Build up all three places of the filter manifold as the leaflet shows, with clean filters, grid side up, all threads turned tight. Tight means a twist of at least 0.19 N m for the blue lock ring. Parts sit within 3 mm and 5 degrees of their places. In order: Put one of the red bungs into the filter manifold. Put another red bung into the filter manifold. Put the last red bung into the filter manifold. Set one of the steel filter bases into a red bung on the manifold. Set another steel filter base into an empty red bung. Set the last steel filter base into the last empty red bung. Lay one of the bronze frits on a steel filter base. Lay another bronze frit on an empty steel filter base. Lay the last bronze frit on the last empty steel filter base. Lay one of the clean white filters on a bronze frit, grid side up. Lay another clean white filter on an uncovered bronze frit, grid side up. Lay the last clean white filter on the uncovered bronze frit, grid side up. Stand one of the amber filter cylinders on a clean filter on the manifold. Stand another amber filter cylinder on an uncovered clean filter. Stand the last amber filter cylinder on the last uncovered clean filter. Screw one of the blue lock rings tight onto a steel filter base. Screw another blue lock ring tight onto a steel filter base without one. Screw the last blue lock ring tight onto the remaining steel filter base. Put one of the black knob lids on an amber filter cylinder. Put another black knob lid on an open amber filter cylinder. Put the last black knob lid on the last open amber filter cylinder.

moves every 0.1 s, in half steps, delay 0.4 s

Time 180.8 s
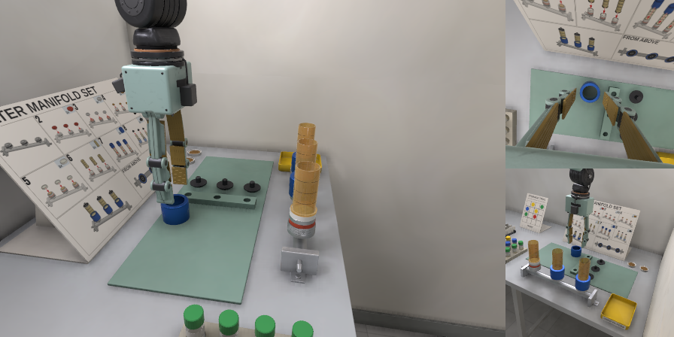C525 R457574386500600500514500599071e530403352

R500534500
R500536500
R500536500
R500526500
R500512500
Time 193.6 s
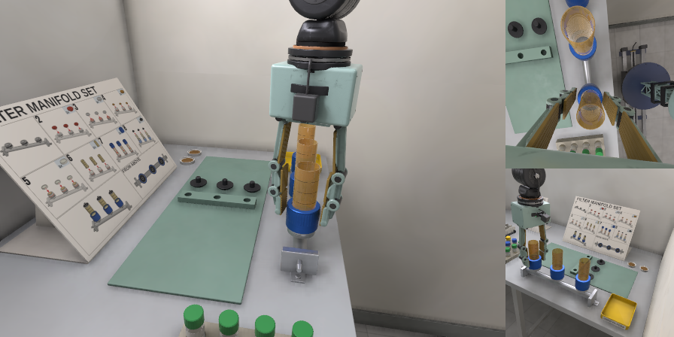C525 R523571362500600500596500473069e558375343

R500500500500422500500
R500500500500420500500
R500500500500420500500
R500500500500420500500
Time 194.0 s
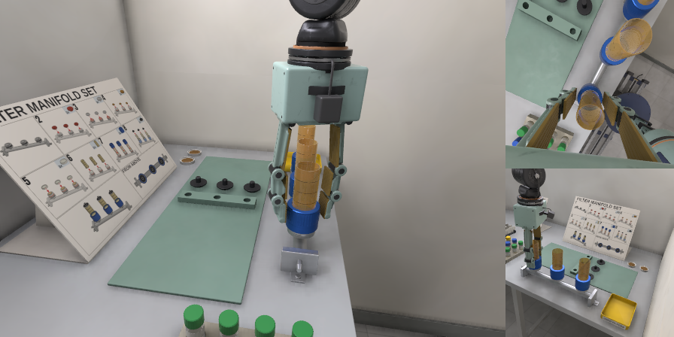C525 R523570362500600500595500532069e558375343

R500500500500420500500
R500500500500420500500
R500500500500422500500
R500500500500434500500
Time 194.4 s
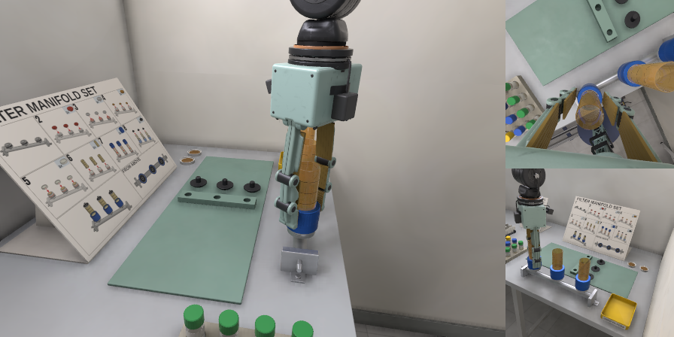C525 R523571362500600500559500580069e558375343

R501500499500450500500
R500500500500472500500
R500500500500490500500
hold
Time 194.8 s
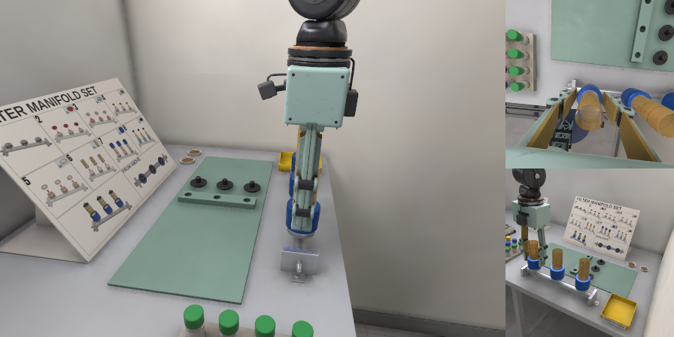C525 R523571362500600500507500600069e558375343

hold
R500500500500500500481
hold
hold
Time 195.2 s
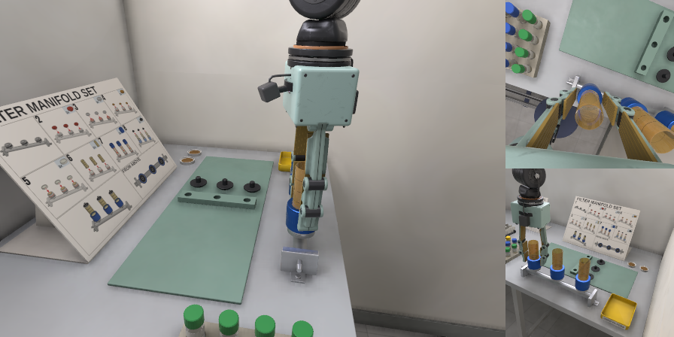C525 R523570362500600500494500600069e558375343

hold
hold
hold
R500502500500502500500
R500502500500520500490
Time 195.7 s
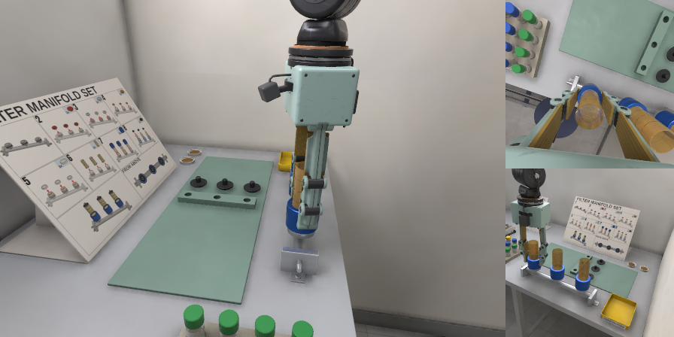C525 R523570362500600500494500600058e558375343

R500502500500542500500
R500500500500562500500
R500500500500576500500
R500500500500582500500
R500500500500582500500
